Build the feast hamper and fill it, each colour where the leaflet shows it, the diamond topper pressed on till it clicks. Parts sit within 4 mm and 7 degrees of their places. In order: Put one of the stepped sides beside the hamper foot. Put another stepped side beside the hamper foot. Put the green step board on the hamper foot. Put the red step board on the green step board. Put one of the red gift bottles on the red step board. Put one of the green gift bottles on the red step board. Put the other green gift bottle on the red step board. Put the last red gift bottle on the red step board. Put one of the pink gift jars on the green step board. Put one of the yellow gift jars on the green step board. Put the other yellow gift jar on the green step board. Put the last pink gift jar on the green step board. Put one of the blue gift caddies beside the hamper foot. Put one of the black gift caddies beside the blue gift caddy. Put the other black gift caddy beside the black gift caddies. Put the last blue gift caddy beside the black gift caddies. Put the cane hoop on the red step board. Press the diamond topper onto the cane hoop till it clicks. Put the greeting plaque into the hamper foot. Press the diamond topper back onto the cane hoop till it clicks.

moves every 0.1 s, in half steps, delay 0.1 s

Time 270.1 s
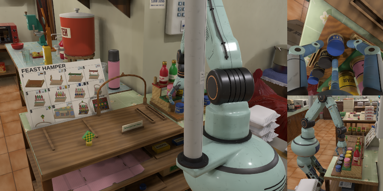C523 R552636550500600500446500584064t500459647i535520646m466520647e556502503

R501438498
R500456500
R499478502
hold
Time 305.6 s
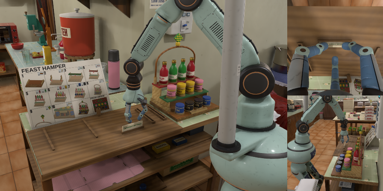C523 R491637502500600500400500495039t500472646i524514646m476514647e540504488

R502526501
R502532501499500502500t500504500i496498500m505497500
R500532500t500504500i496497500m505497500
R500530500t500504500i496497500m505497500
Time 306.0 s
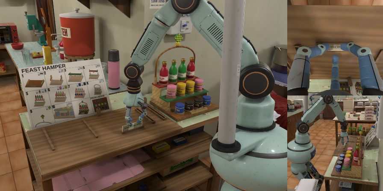C523 R491642503500600500400500495030t500476646i520512646m481511647e538507489

R500526500t500504501i496497500m505497500
R500514500t500504501i496498500m505497500
R500504500t500504500i496498500m505497500
Rt500506500i496498500m505497500
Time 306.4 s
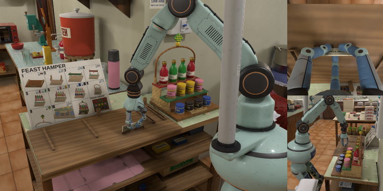C523 R491647503500600500400500495019t500481647i516509647m487508647e536510491

Rt500506500i496498500m505497500
Rt500505500i495498500m505497500
Rt500506500i495497500
Rt500506500i495497500m501499499
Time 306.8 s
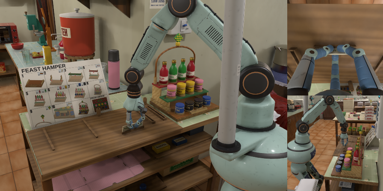C523 R491647503500600500400500495009t500487647i512507647m491506648e536510491

Rt500507499i494497499
Rt500504499i498499499m504497498
Rt500506496i493497495m512493494
R500498500t500510494i488494492m518489490
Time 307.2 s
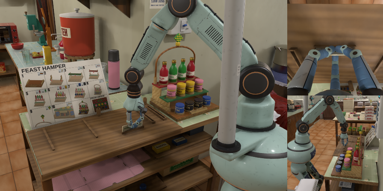C523 R491647503500600500400500495004t500492647i508504647m489506648e536510491

R500484500t500513492i484492489m521487486
R504470502m520488487
R521460511
R542458524499500497500i486493491
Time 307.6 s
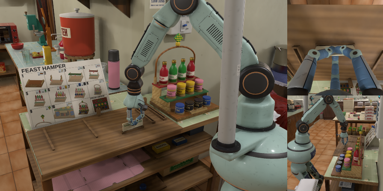C523 R492642503499600500400499495000t500493646i506502645m491506648e538508490

R565470540
R584482552499500497500
R593490556500500496500
R595494555501500494500
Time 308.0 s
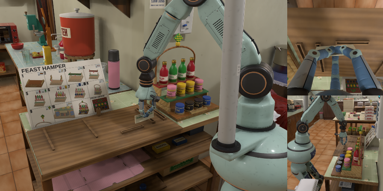C523 R507636512501600499400501495000t500493646i506502645m491506648e548500493

R595496555
R594496557503500495500
R594496557501500494500
R593494556501500494500
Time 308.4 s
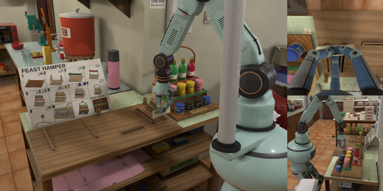C523 R528635524504600500400504495000t500493646i506502645m491506648e558496498

R594496557501500494500
R594496557501500494500
R596496558502500492500
R594494557
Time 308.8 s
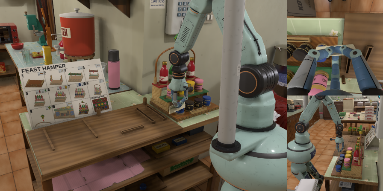C523 R549634536507600500400507495000t500493646i506502645m491506648e567494504

R593494556503500495500
R593496556503500495500
R591504555503500495500
R582512551
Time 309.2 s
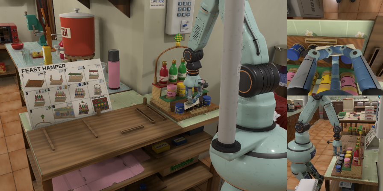C523 R569633548510600501401510495000t500493646i506502645m491506648e576494508

R556522535
R530526520
R512518508
R501506503501500498500
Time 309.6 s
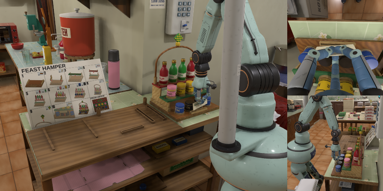C523 R580638554511599501401511495000t500493646i506502645m491506648e581497515

hold
R500500500
R500500500
R498504499505506507500
